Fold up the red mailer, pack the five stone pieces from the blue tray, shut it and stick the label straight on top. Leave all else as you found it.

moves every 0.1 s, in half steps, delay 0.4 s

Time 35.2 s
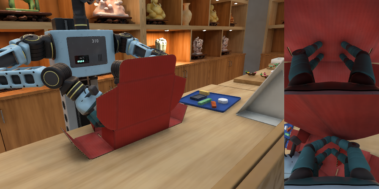C516 R471557391572569499453548426000t519492629i519505629m481504629r481492629e355518403 L479575424500600500420500440045t519530631i519469631m481470631r481530631e517521490

Rt500522486i500472479m500475481r500532477 L529438539473502529500t500495500i500505500m500505500r500495500
Rt500523483i500469473m500472475r500534472 L531444542470502531500t500495500i500505500m500505500r500495500
Rt500516489i500476482m500480484r500526481 L532450544470502531500t500495500i500505500m500505500r500495500
Rt500509495i500485490m500489493r500518489 L531454546470502531500t500495500i500505500m500505500r500495500
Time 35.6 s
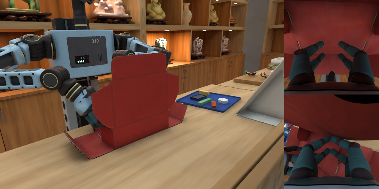C516 R470558392573569499454548425000t519491630i519505628m481503627r481490629e354518404 L480563426498600496420496440032t519523631i519475631m481476631r481524631e523517495

Rt500503498i500494496m500498498r500509495 L532464548471502532500t500495500i500505500m500505500r500495500
Rt500497501i500504501m500506503r500499500 L533476550471504532500t500495500i500505500m500505500r500495500
Rt500496502i500506502m500508504r500497501 L535488549471504532500t500495500i500505500m500505500r500495500
R500504500r500497501 L536496551471504532500t500495500i500505500m500505500r500495500
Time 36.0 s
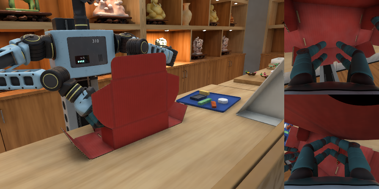C516 R470559392573569499454548426000t519493628i519503627m481501625r481492628e354518404 L485553433481596479422472444020t519517631i519481631m481482631r481519631e533518512

Rt500504499i500495498m500500499r500506497 L536502551471504532500t500495500i500505500m500505500r500495500
Rt500518491i500477486m500482488r500524485 L535506549472504531500t500494500i500505500m500505500r500495500
Rt500527483i500465472m500471475r500535471 L524506535480502522500i500505500m500505500r500495500
Rt500522485i500469475m500474478r500531474 Li500505500m500505500r500495500
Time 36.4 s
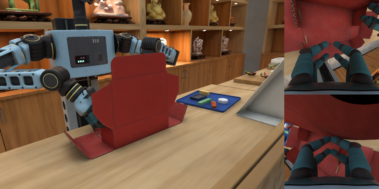C516 R470558393573569499454548426001t519490629i519506628m481504626r481489629e354518404 L490549440463585463429449452008t519511631i519486631m481488631r481513631e537520533

Rt500516490i500477483m500482486r500524483 Lt500494497i500508496m500508496r500492496
Rt500510494i500485490m500490493r500516490 L501500502t500489494i500515492m500515492r500485492
Rt500504498i500494496m500499499r500507496 Lt500496498i500506497m500505497r500495497
Rt500498501i500503501m500507504r500498501 Li500505498m500505498
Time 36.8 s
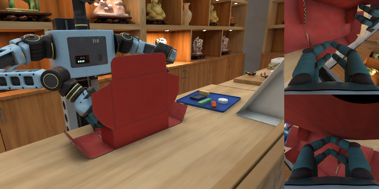C516 R470559393573569499454548426000t519493628i519503626m481502624r481493627e354518404 L495550447450573453437432461000t519505632i519491631m481493631r481508631e536519547

Rt500496502i500506503m500509505r500496503 Lt500498499i500505498m500504498r500496498
Rm500508505 Li500505498
Rt500505498i500493497m500499500r500507497
Rt500518490i500475484m500482488r500526483 L497508499
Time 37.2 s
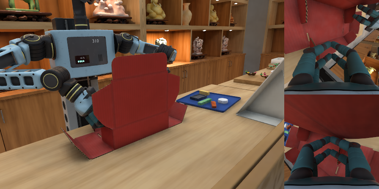C516 R470559393573569499454548426000t519492628i519504626m481503624r481492627e354518404 L495550448449572452438431462000t519504631i519492631m481494631r481506631e536519549

Rt500527482i500464469m500471475r500536469 L498522501i500504498r500496498
Rt500522486i500470476m500476480r500531475 L498528501
Rt500515491i500478484m500484489r500523484 L499526503m500504498
Rt500509495i500486491m500493496r500515491 L506516494
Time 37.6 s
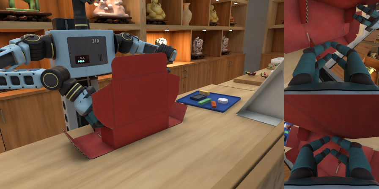C516 R470558393572569499454548426000t519490629i519507628m481504625r481489629e354518404 L495550448449572452438431462000t519505631i519492631m481494631r481507631e536519549

Rt500503499i500495497m500501501r500506497 L513510480501500502500
Rt500497502i500504502m500509506r500498502 L524510466504500502500t500498499r500496498
Rt500496502i500506502m500509505r500496502 L528514459505500504500
Rm500509505r500497502 L532518457505500504500m500501500
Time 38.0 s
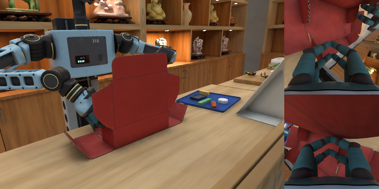C516 R470559393573569499454548426000t519493627i519503626m481501622r481492627e354518404 L495554448449572452438431462000t519505631i519492631m481495630r481507631e535520549

Rt500505498i500493497m500499500r500508496 L532524457508500505500m500500499
Rt500518490i500475484m500483489r500526483 L530530460508500505500m500499500
Rt500527482i500463470m500472476r500536469 L526532465508500505500r500495498
Rt500522486i500470476m500477481r500531475 L517534475
